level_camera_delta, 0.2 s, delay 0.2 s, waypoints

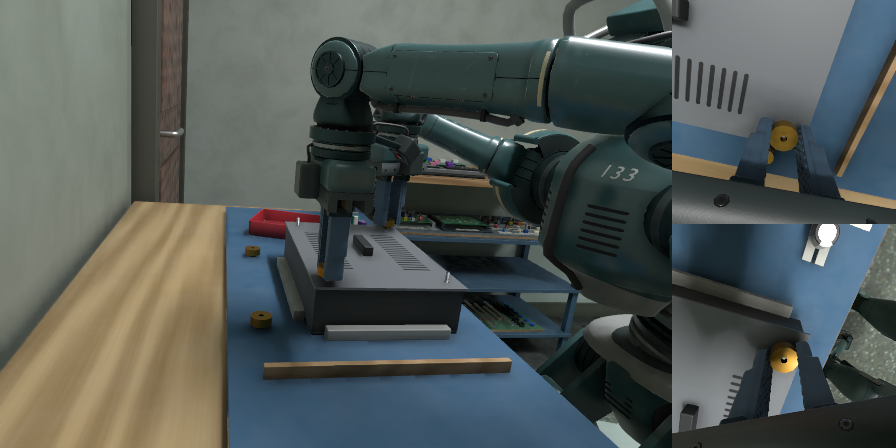R 103 179 796, 0 100 1, 74 0 68, 23. L 12 181 534, 1 100 0, 25 0 -97, 22. Base. Camera 272, 2 24 97, 100 -10 0

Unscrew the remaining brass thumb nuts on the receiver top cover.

R501498500500394498477 L500499499499407499478 B499500500
